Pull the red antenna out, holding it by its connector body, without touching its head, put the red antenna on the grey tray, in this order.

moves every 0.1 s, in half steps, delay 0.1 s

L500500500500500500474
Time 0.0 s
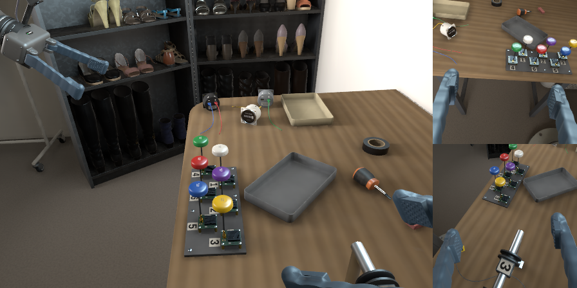C530 R525557305466560572585488551124e501538192 L430556422583556496492504400124e317566390

L511510491500502500500
L529526479499504498460
L554546462498508497460
L573564450496508495460
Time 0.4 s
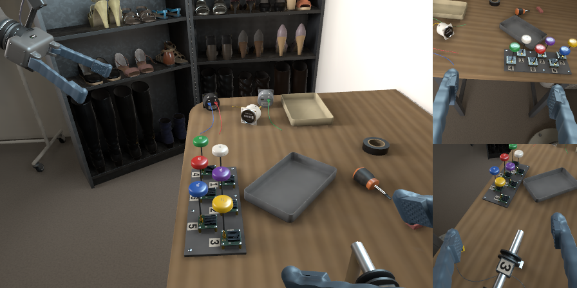C530 R525557305466560572585488551124e501538192 L433559420583556494491504400124e317567390

L584574441498510494500
L588580438498510494460e548546483
L590580436499510496460e553548480
L591582435498510497460
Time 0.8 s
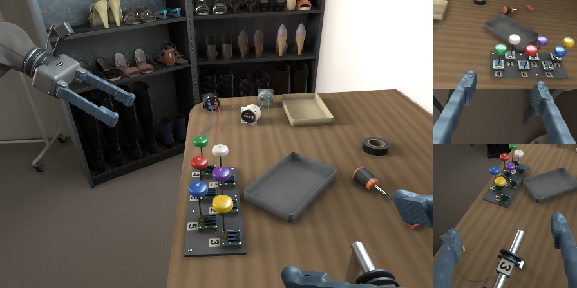C530 R525557305466560572585488551124e501538192 L448572410584553488485502401074e323573389

L591582438498510497460
L591582438496510495478
L591582441496510495500
L592584442496510495500e572546466
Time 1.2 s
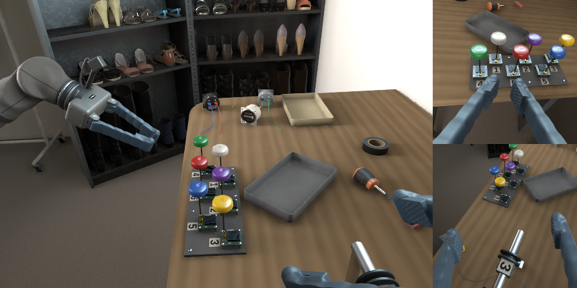C530 R525557305466560572585488551124e501538192 L462584401584551483480501402018e334581386

L584576451498508497500
L570562462498506497500
L547540475499504498500
L524522489
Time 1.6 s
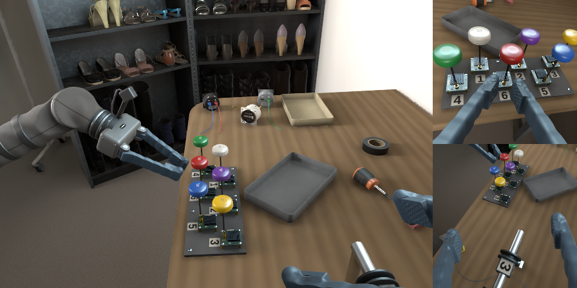C530 R525557305466560572585488551124e501538192 L476597392584549477474500403018e345588381

hold
hold
hold
L515510496500500500495
L528518493
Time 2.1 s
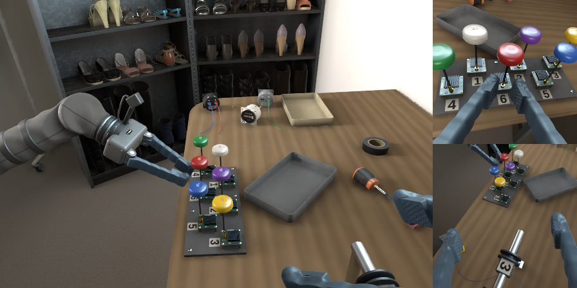C530 R525557305466560572585488551124e501538192 L479600390584549477473500404018e348589380

L538526490
L537524491
L529518492502500499500
L521512494
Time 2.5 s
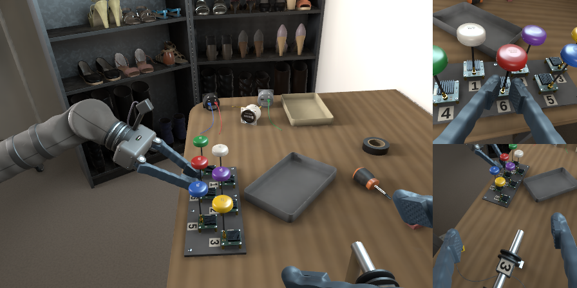C530 R525557305466560572585488551124e501538192 L485603389584549476473500404013e353590379

L512510496
L507506499500500500500
hold
hold
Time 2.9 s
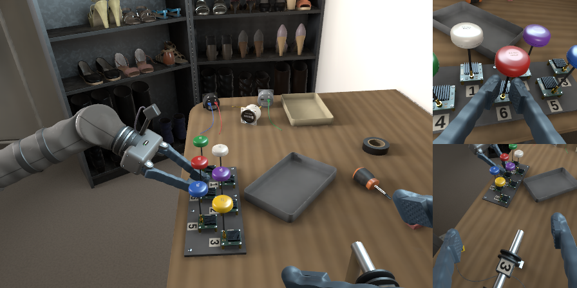C530 R525557305466560572585488551124e501538192 L488605388584548477473501404013e355591378

hold
L500500500500500500487
hold
hold
hold
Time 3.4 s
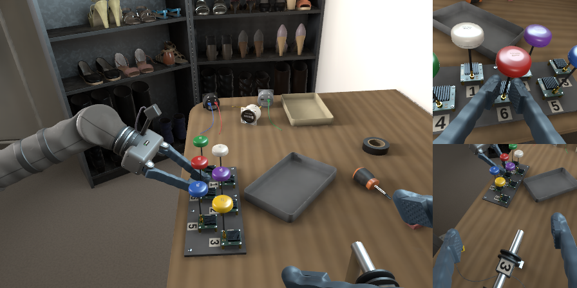C530 R525557305466560572585488551124e501538192 L488605388584548477473500404012e355591378

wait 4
L500496500
L500492500
L500484500
L500476500
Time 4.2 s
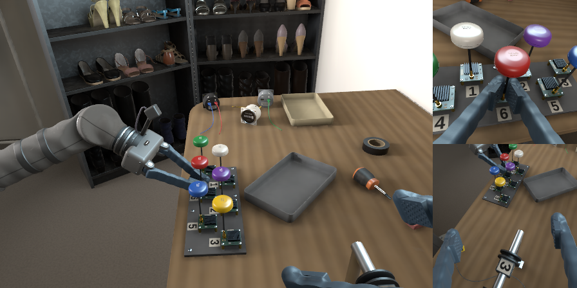C530 R525557305466560572585488551124e501538192 L488605388584549477473500404003e355591378

L500468500
L500474500
hold
L500492500
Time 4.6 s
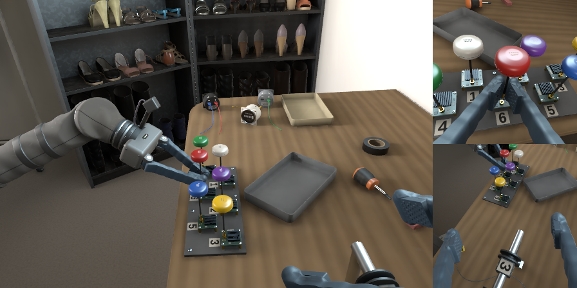C530 R525557305466560572585488551124e501538192 L488601388584548477473500404003e356591380

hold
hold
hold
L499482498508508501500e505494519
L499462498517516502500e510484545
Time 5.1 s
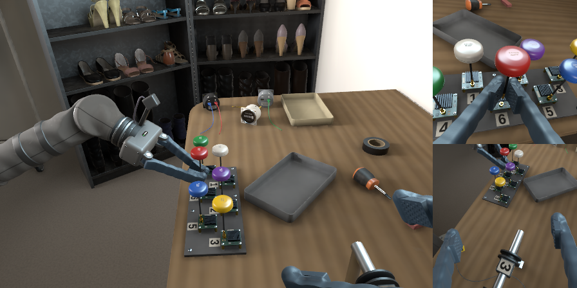C530 R525557305466560572585488551124e501538192 L488600388584548477473500404003e356591381

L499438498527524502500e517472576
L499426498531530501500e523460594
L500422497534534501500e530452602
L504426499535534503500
